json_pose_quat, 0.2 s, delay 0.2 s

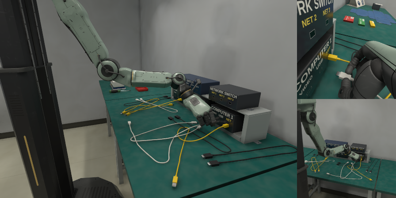R 733 -120 844, 43 7 -90, 16 -99 1, 3, tips 22 40 129, 24 70 131, 8 54 76, -14 52 67. Base. Camera 392 -838 1211, 6 95 -30, 100 -7 -2
{"arm": {"position": [0.733, -0.120, 0.844], "rotation": [0.016, -0.971, -0.081, -0.224], "gripper": 0.003, "thumb": [0.022, 0.040, 0.129], "index": [0.024, 0.070, 0.131], "middle": [0.008, 0.054, 0.076], "ring": [-0.014, 0.052, 0.067]}, "base": [0.000, 0.000, 0.000]}

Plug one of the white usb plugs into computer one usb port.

{"arm": {"position": [0.676, -0.167, 0.852], "rotation": [0.008, -0.976, -0.042, -0.212], "gripper": 0.000, "thumb": [0.022, 0.047, 0.126], "index": [0.025, 0.063, 0.127], "middle": [0.008, 0.054, 0.075]}}
